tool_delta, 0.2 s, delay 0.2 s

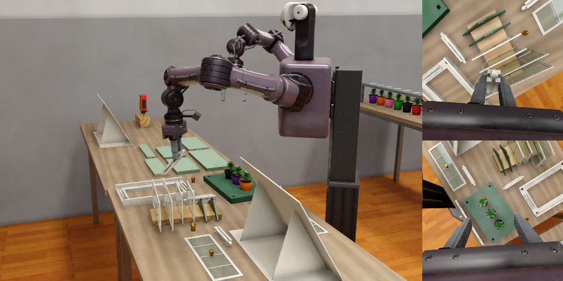R 90 340 1959, -4 94 -33, -99 0 14, 74. L -127 501 1690, 6 100 -3, -35 0 -94, 19. Base. Camera 732, 0 26 97, 100 1 0

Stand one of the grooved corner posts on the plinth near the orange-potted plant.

R500500500500500500500 L548444498505524476481 B500500500
